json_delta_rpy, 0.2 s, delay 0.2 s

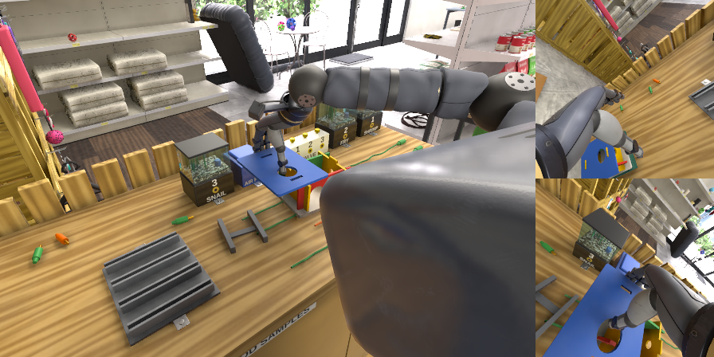R 618 -231 127, 1 0 -100, 100 0 1, 86, tips 16 -1 125, 21 100 126, 3 99 125, -12 99 122, -28 97 106. L 580 340 250, 0 0 -100, -100 0 0, 96, tips 15 12 123, 21 -106 124, 4 -106 125, -13 -107 122, -28 -104 102. Camera 91 129 501, 69 -46 -56, -57 -82 -3

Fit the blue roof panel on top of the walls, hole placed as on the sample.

{"right": {"position": {"x": 0.1, "y": -4.9, "z": -0.2}, "rotation": {"roll": 0.0, "pitch": 0.1, "yaw": 8.2}, "grip": 0.74, "thumb": {"thumb_x": -1.2, "thumb_y": 0.0, "thumb_z": 0.0}, "ring": {"ring_x": -0.3, "ring_y": 1.0, "ring_z": -0.5}}}
